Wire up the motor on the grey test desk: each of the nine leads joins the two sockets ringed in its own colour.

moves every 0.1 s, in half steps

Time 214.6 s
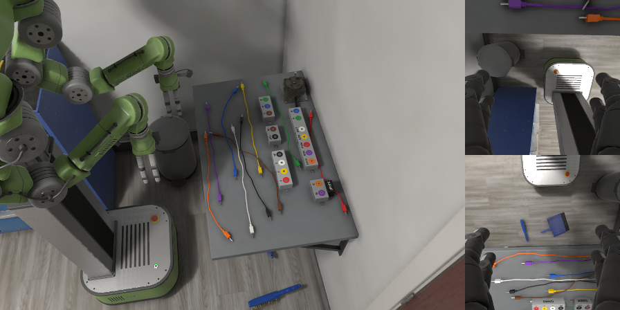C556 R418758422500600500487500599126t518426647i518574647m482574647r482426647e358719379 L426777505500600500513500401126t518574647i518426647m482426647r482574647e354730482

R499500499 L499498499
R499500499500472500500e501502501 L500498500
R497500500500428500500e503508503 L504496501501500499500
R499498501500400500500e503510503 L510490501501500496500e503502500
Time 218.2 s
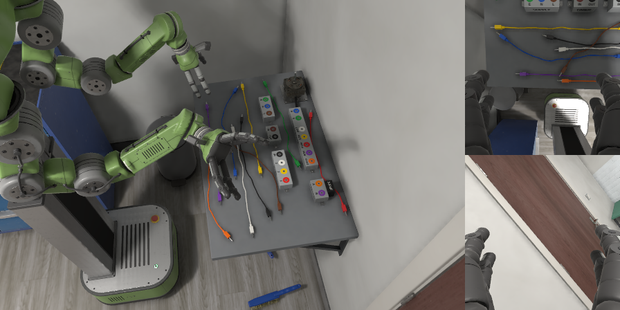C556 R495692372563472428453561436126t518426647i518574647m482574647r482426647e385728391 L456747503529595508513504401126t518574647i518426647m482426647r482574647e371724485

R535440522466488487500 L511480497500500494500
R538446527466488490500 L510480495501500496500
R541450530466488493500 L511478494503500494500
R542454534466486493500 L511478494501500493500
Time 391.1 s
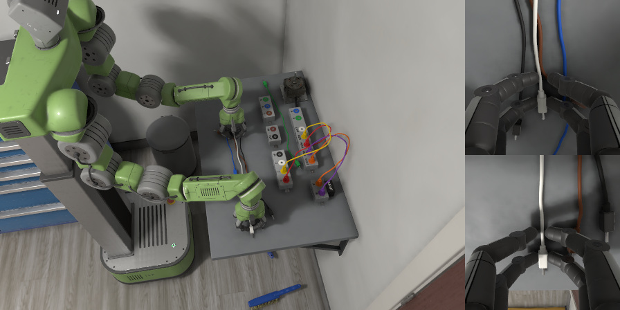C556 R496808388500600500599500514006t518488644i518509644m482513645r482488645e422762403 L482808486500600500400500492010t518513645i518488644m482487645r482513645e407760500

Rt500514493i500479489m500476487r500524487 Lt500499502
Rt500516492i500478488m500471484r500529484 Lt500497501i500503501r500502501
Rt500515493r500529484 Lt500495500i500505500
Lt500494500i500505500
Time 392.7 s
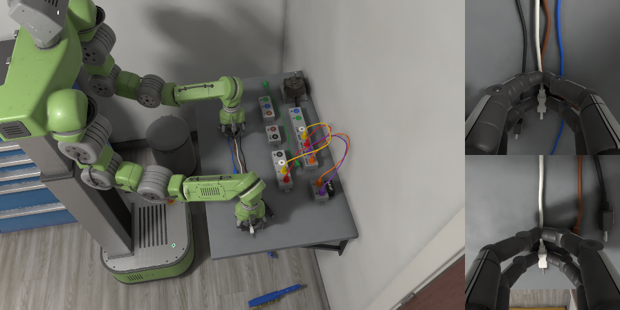C556 R496808388500600500599500514000t518494644i518504643m482511645r482489645e422762403 L482807485500600500400500492000t518505647i518494647m482488645r482511645e407759500

R497470506 L497470497
R496464507 L497466497
R496464507t500517491 L498466496
R499472504 L500472497
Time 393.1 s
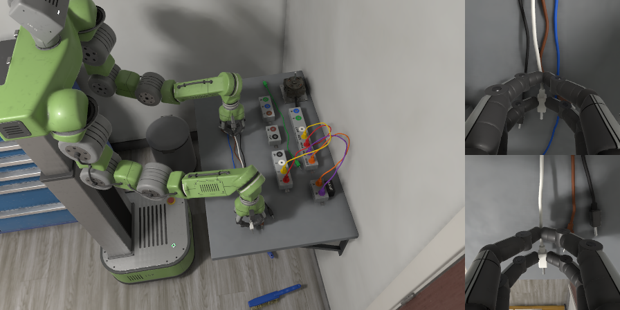C556 R496801389500600500599500514000t518494644i518504643m482511645r482489645e422758403 L482801484500600500400500492000t518505647i518494647m482488645r482511645e408756500

hold
R499496501t500517490i500476485m500468482
hold
Rr500533481
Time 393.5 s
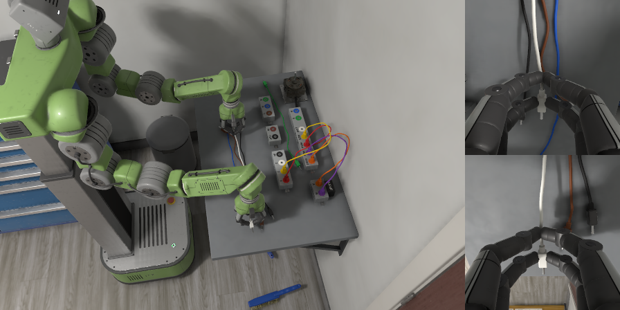C556 R496799389500600500599500514000t518494644i518504643m482511645r482489646e423757403 L482799484500600500400500492000t518505647i518494647m482488645r482511645e408755500

hold
R497492506501502499500 L497494497499500499500
R498484511504506496500 L498486490497498497500
R499476518511514491500 L505470483490494493500
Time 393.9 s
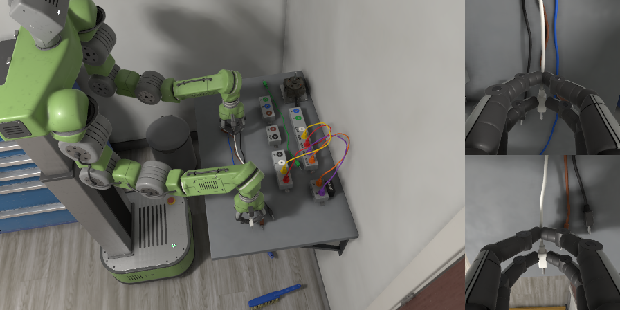C556 R496797391502600502599498511000t518494644i518504643m482511646r482489646e422756403 L482797483501600498400501491000t518504647i518494647m482488645r482510645e408754500

R502470524517522485500 L515454478481488488500
R507468528519526482500 L525444479475484485500
R514470529521526484500 L532442483474482484500
R516472529522526482500 L536442488473480482500
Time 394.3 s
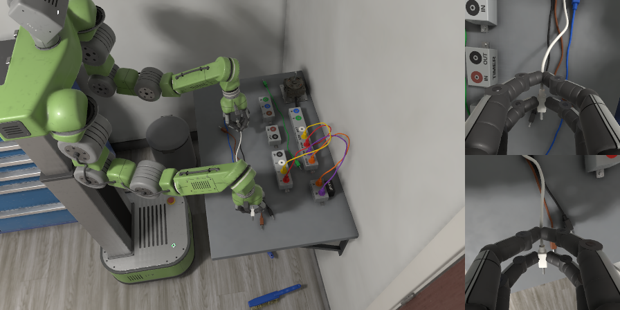C556 R499791397516598515598485491000t518494644i518504643m482511646r482489646e418755403 L489785478514597482403510478000t518504647i518494647m482488645r482510645e408751501

R519474529521528481500 L541444492473482482500i500534478
R519474529521528481500 L542446493475482482500
R521474528522526482500 L544448494475482482500
R519474526522526482500 L545450496473482482500
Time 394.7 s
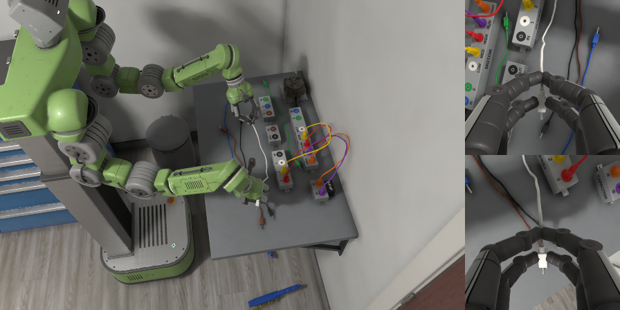C556 R504785403533591525591476467000t518494644i518504643m482511646r482489646e414757403 L499774476529590466409516462000t518504647i518494647m482488645r482510645e411750503

R519476526521528481500 L548452499473482482500
R521478528521528481500 L551460501474482481500
R521478528521528481500 L557466504474482481500
R522478526521526481500 L558472505474482481500
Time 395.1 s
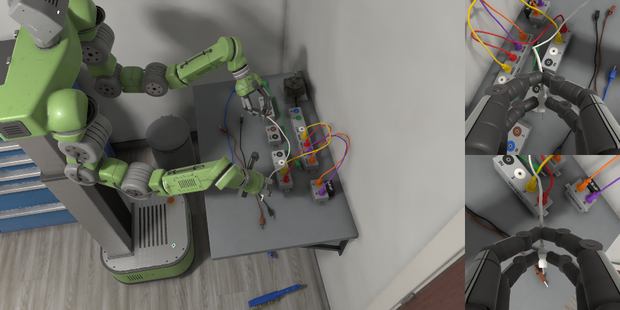C556 R510780409551581529578471445000t518494644i518504643m482511646r482489646e409760405 L512765475545577455417518447000t518504647i518494647m482488645r482510645e414750506

R522478526522526482500 L560478507474480481500
R521478528522528482500 L561486511473480482500
R521478528521528481500 L563490512473482482500
R521480528521526481500 L563498512475482482500
